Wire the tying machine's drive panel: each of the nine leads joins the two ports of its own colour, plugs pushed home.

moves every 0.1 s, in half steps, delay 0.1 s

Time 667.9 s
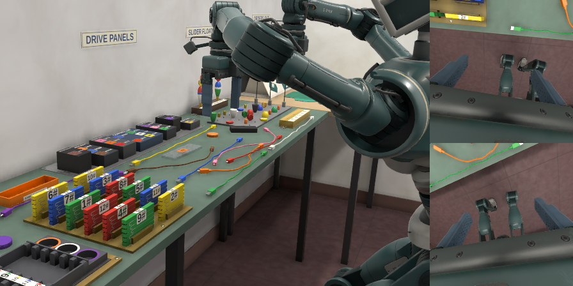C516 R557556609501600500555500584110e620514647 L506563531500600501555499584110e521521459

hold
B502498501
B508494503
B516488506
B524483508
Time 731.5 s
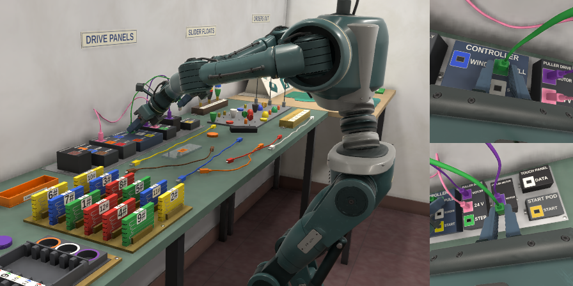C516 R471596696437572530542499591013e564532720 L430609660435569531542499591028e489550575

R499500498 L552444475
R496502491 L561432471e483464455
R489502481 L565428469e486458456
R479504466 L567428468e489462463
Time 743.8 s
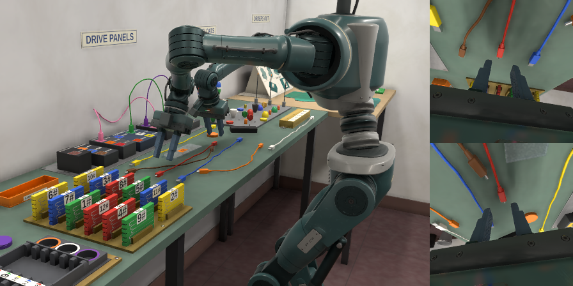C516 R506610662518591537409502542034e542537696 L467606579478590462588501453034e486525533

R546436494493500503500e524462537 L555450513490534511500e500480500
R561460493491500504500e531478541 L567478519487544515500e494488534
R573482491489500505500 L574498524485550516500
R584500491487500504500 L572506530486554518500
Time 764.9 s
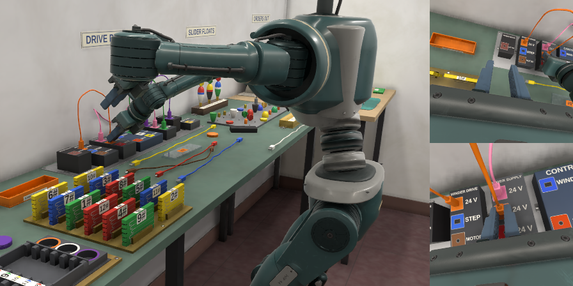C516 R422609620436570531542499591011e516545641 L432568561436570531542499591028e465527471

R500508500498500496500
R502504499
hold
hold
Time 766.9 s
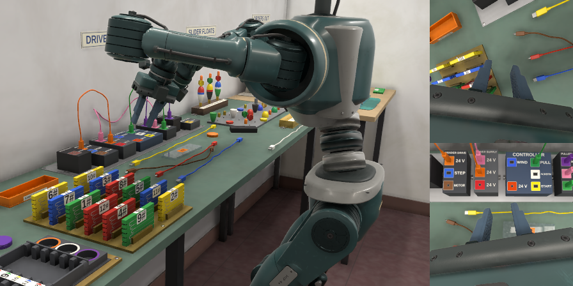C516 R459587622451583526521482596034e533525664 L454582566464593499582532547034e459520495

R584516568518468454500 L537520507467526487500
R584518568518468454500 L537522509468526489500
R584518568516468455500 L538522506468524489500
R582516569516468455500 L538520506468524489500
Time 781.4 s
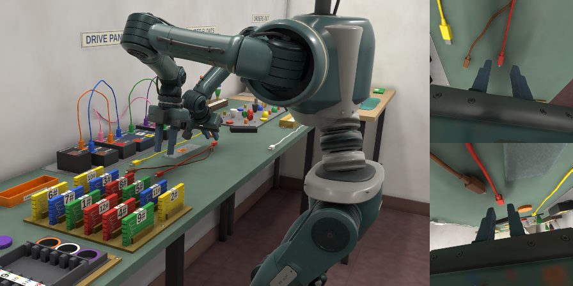C516 R503616660530570565409501541021e532532664 L467606583492599486587500451034e461521524

R507524514500498500500
R504522509
R502518504
R501512502
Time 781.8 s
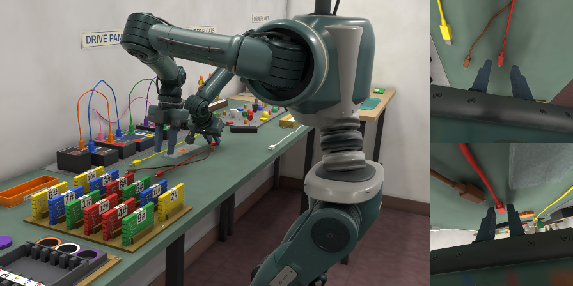C516 R505621663529570565408502539021e533534665 L467606583492599486587500451034e461521524

hold
hold
R501504502497500499479
hold
R501504502500500500500
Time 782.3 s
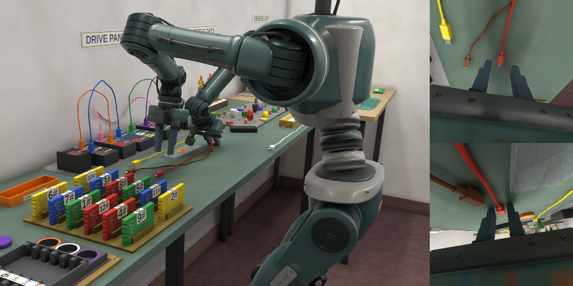C516 R505621663529570565408502539020e533535665 L467606583492599486587500451034e461521524

hold
hold
hold
R504500498497500499500 L500502500495500503500
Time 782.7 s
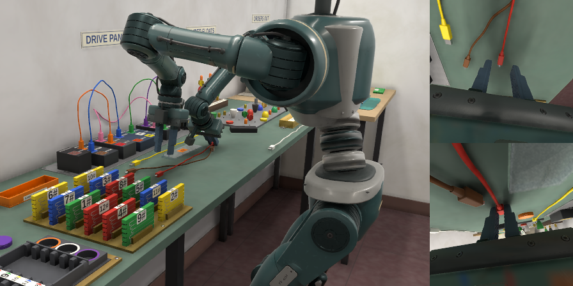C516 R504621663528570565408501539011e533535665 L467606583492599486587500451034e461521524

R504498498494500501500 L498504501488500508500
R500492500483500506500 L501510502477500513500
R500488500470500512500 L501514502469500519500
R499490498459502517500 L500516500462500523500e538514584
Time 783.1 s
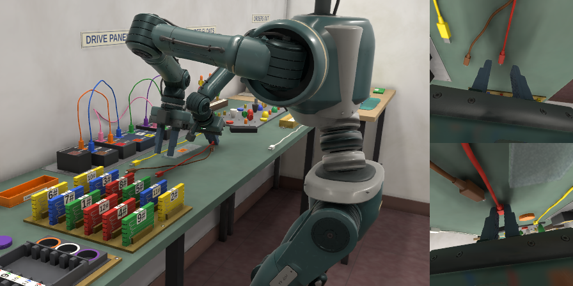C516 R505620663526577559408502539011e536534667 L467607583485595473587500451034e463522530

R498492496454502520500 L500516500458500524500e548522590
R496490495452500521500 L501514502460500524500e549532579
R496490497457500521500e579490535 L501512502466502521500e539546559
R498492496468500516500 L501508502474500515500e531542536
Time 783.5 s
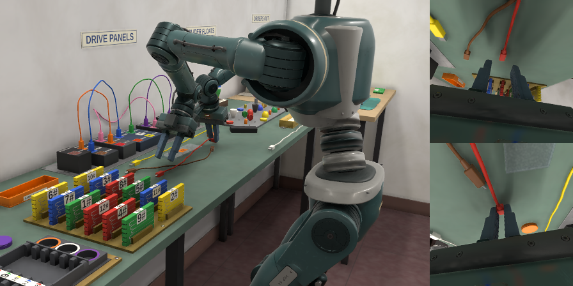C516 R504618662514595529408501539011e552530677 L467611583470579447587500451034e473527548

R499496498479500508500 L502506499485500510500
R499500498490500503500
L498500501498500501500
hold
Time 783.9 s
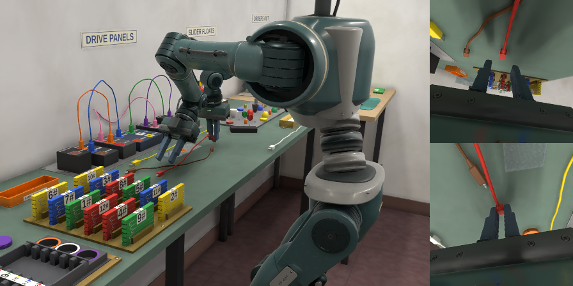C516 R504617661508598516408502539011e561530680 L467612583465572439587500451034e477533554

hold
hold
hold
L497506495500498500487
L495514489500494500500
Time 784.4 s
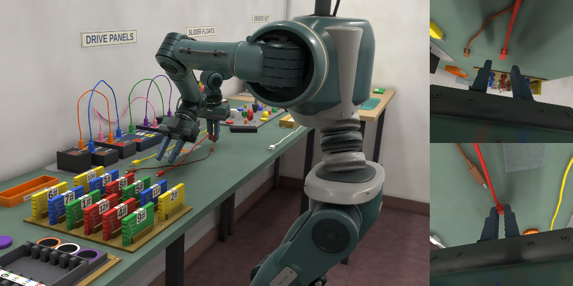C516 R504618661508598516408502539011e561530680 L467612583466572439587500451034e477533554

L491522482500490500500
L492528479500490500500
L495528485
L496524491e497522495
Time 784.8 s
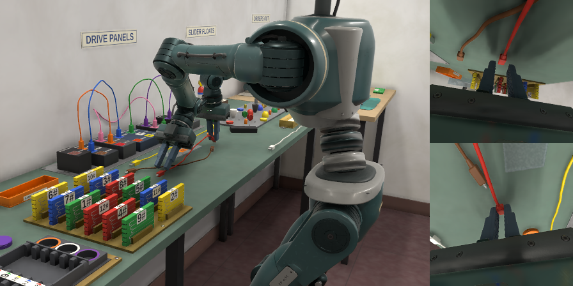C516 R504618661508598516408502539011e561530680 L465617579470571437590500457021e476536553

L497518495e497524493
L498512496e497518493
Le497510495
hold
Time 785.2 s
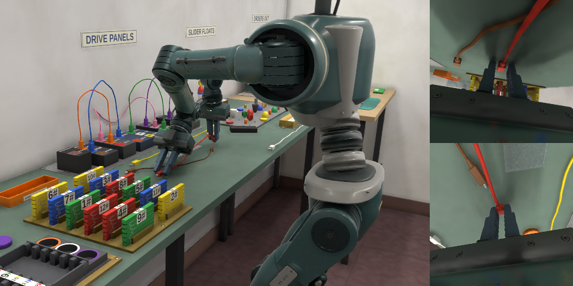C516 R504617661508598516408501539011e560530680 L465620578469571437590500457021e476540551

hold
R500500500
L500504500500500500479
hold
hold
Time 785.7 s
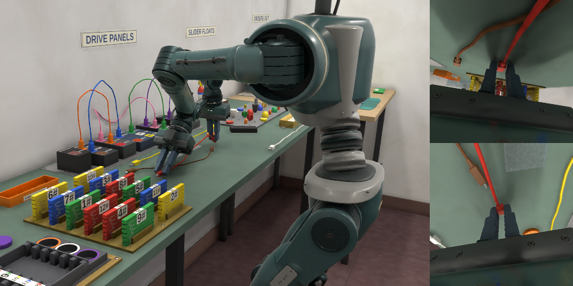C516 R504617661508598516408501539011e560529680 L465620579469571437590500457013e475541551

hold
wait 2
R499492498499502503500 L498494501504498500500
R497482495498506505500 L500482504507496501500
R491466486495514509500 L504460509511492504500
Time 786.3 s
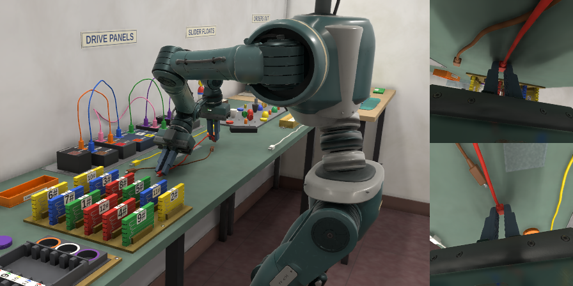C516 R504617661508598516408501540011e561529680 L464620579470572437590501457011e475540551

R484450481495520513500 L504440513516488506500
R475436476493526517500 L497428517524482508500
R465430473492532520500 L490424520529476510500e479440470
R454432469491536522500 L482422522536470514500e479436461
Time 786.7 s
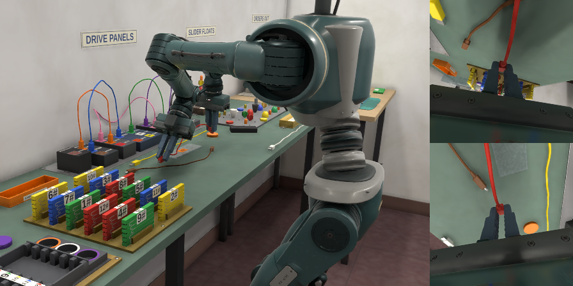C516 R501607657500599511415494552011e564526681 L465608581472578444594510466011e471531546

R445440469490536525500 L474428524543466515500e478444453
R440462471491538527500 L463446520544466514500e477460447
R434478474491540527500 L454464515544466514500e478470444
R431494476489542528500 L450480511545466516500
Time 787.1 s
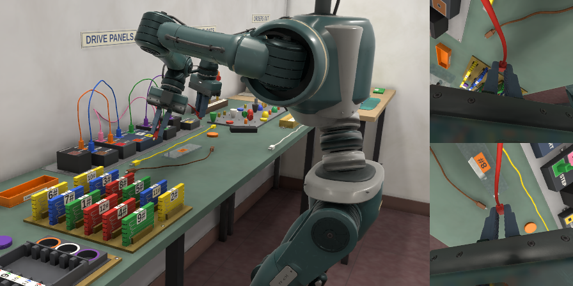C516 R489594651484599507435484574011e563523680 L459592586474589464596526495011e466520536

R429500476488542530500 L449486509545466516500
R431504476490542529500e465506488 L449490509544466517500
R429502476489542528500 L447490510544466517500
R430502478489542528500 L447490510545466516500
